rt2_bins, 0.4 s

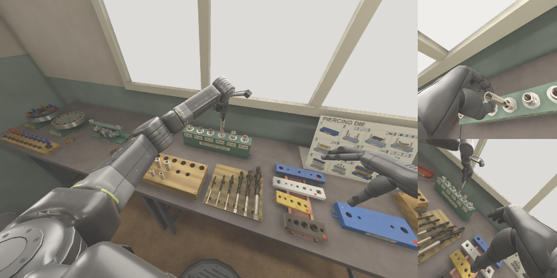R 387 -209 314, 24 29 -93, 81 46 36, 96, tips 15 -12 123, 21 106 124, 4 106 125, -13 107 122, -28 104 102. L 683 190 232, 1 0 -100, -95 -31 -1, 14, tips 15 -31 124, 23 -60 126, 6 -60 125, -10 -43 56, -22 -42 51. Base. Head 21 41. Camera 72 30 626, 70 28 -66, 36 -93 0

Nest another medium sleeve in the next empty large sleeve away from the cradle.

0 128 128 128 128 128 128 0 128 128 128 128 128 128 128 128 128 128 128 128 128 128 128 128 128 122 128 128 128 254 128 127 127 128 129 128 128 128 128 128 128 128 128 128 128 128 128 128 128 128
